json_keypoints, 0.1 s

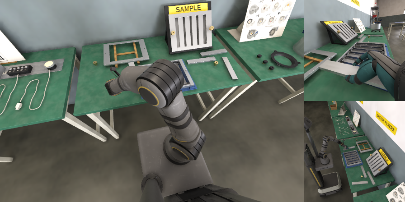R 502 143 77, 77 3 -64, 4 -100 0, 18, tips 13 18 104, 13 61 105, 6 36 54. Base. Camera 5 145 601, 49 -11 -86, -22 -98 0
{"arm": {"points": [409.7, 139.0, 153.6, 501.4, 161.9, 77.2, 503.0, 123.4, 77.2], "thumb": [12.6, 17.8, 104.4], "index": [13.1, 61.3, 105.1], "middle": [5.7, 36.4, 54.2]}, "base": [0.0, 0.0, 0.000]}

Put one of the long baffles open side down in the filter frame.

{"arm": {"points": [411.4, 80.1, 152.6, 504.4, 93.1, 77.0, 504.8, 69.2, 77.1], "thumb": [13.8, 28.8, 101.9], "index": [14.5, 49.6, 102.4], "middle": [5.7, 37.4, 53.2]}}
